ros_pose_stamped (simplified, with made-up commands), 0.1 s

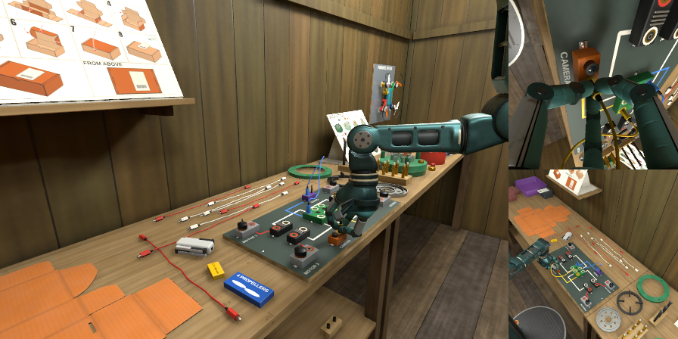R 333 67 50, 45 -21 -87, 75 -44 49, 5, tips 0 -8 148, 10 6 150, -11 6 150. Base. Camera 18 689 396, 69 -68 -27, -71 -71 -3
pose: {position: {x: 0.3334, y: 0.0674, z: 0.0505}, orientation: {x: 0.835, y: 0.487, z: 0.145, w: 0.210}}
gripper: {position: 0.0046}
thumb: {thumb_x: 0.0000, thumb_y: -0.0082, thumb_z: 0.1477}
index: {index_x: 0.0096, index_y: 0.0055, index_z: 0.1504}
middle: {middle_x: -0.0109, middle_y: 0.0063, middle_z: 0.1502}
base: {forward: 0.0000, left: 0.0000, turn_left: 0.000}

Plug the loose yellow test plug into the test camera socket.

pose: {position: {x: 0.3305, y: 0.0674, z: 0.0520}, orientation: {x: 0.835, y: 0.488, z: 0.144, w: 0.210}}
gripper: {position: 0.0194}
thumb: {thumb_x: 0.0000, thumb_y: 0.0078, thumb_z: 0.1377}
index: {index_x: -0.0174, index_y: -0.0105, index_z: 0.1284}
middle: {middle_x: 0.0161, middle_y: -0.0097, middle_z: 0.1292}
base: {forward: -0.0001, left: 0.0000, turn_left: 0.000}
